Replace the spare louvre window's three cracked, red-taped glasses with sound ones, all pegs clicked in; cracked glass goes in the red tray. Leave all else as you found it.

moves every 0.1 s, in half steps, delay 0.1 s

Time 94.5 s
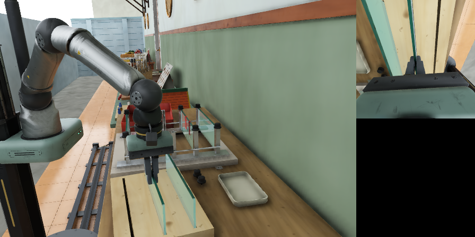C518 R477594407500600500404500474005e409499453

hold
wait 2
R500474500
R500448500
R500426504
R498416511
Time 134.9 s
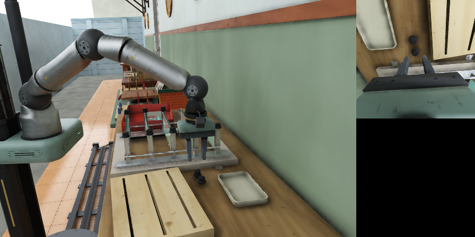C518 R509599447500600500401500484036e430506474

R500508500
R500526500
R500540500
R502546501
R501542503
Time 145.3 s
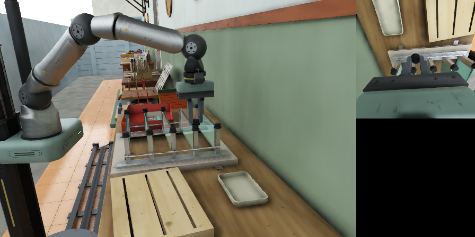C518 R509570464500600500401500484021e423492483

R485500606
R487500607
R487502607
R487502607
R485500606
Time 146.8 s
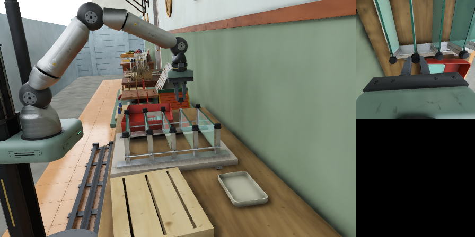C518 R498574548500600500401500484021e418482519

R500528512
R500518500
R500508500
hold
hold
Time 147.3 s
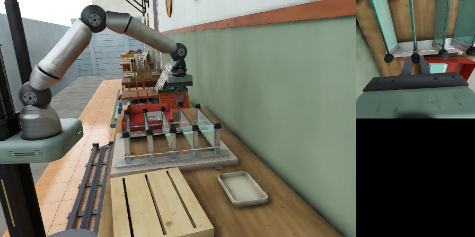C518 R498578548500600500401500484021e420484520

hold
R500502500
R500508500
R498516499
R498524499
R500528500
R500534500
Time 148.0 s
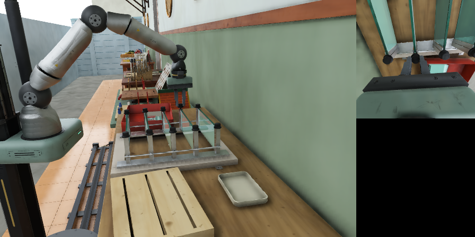C518 R498580548501600500401501484021e421484520

R500538500
R500538500
R500520500
R498498499
R498494499
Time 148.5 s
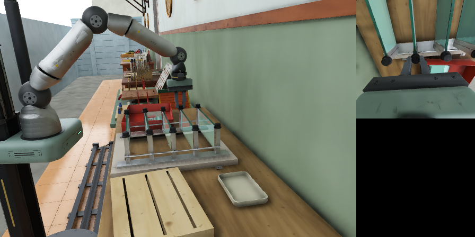C518 R498582548501600500401501484021e421485520

hold
hold
R500500500500500500500
hold
hold
hold
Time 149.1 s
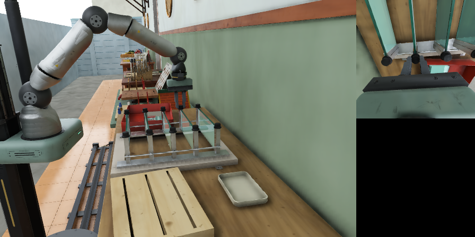C518 R498582548501600500401501484021e421485520

R500500500500500500524
hold
hold
hold
R498490499
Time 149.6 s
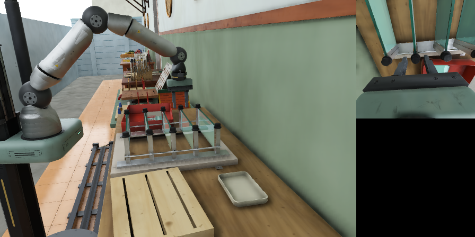C518 R498582548501600500401501484045e421485520

R498468499499500502500
R492446497
R477430495
R461424490
R451426488
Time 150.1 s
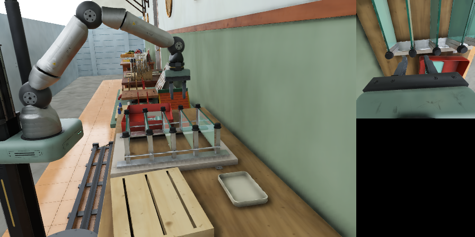C518 R493567547500600500401500484045e413478518

R449434487
R454444487
R461456490
R475470494
R486482496
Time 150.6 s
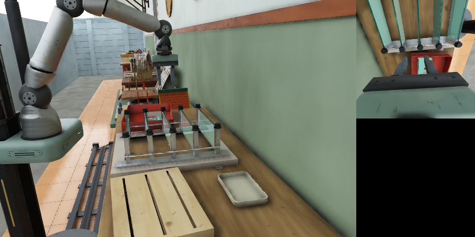C518 R482552544500600500401500484045e400469516

R494494498
hold
R500500500
hold
hold
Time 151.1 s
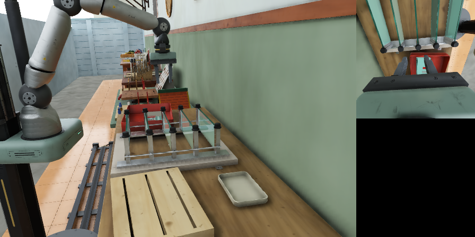C518 R481551544500600500401500484045e399468516

hold
hold
hold
hold
hold
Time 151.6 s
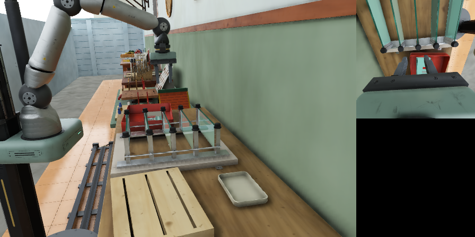C518 R481551544500600500401500484045e399468516

done
